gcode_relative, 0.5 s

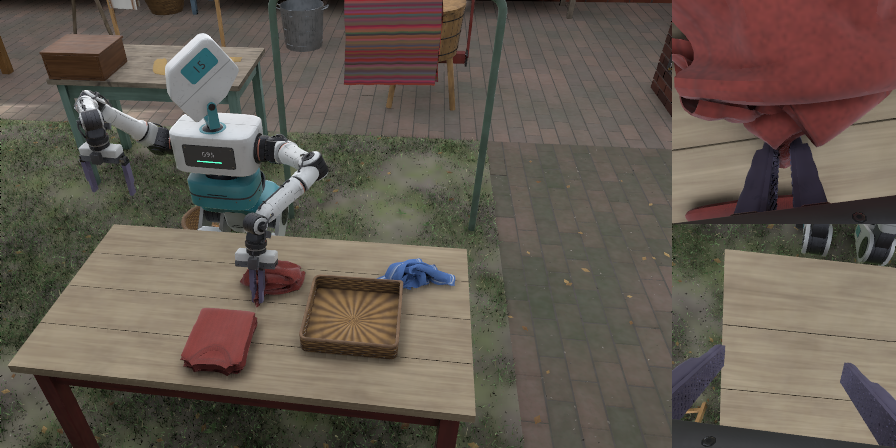R 449 -220 1058, 0 0 -100, 0 100 0, 128. L 618 312 795, 29 1 -96, -4 100 0, 12. Base. Camera 1881 855 2106, -78 -17 -60, -19 98 -3

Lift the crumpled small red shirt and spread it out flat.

T2 G91 G1 X-1.3 Y0.0 Z4.5 A0.0 B0.0 C0.0 S5.8
